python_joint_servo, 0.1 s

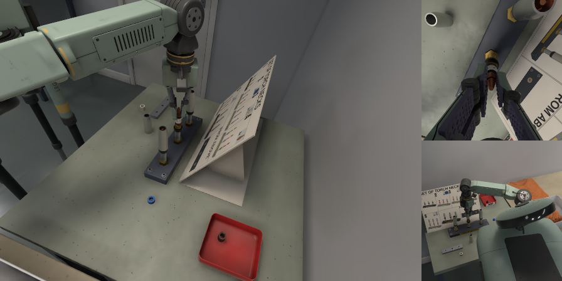R joints 32 114 -76 104 -63 97 129, 630 197 153, 0 0 -100, 79 62 0, 11. Torso joints 619. Base. Camera 899 -192 526, -26 65 -71, 86 49 14
arm.servo_j([0.555, 1.984, -1.319, 1.822, -1.106, 1.692, 2.257])
arm.gripper.move(0.011)
torso.move(0.619)
base.move(0.000, 0.000, 0.000)

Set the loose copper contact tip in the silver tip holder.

arm.servo_j([0.538, 1.916, -1.271, 1.826, -1.155, 1.754, 1.815])
arm.gripper.move(0.000)
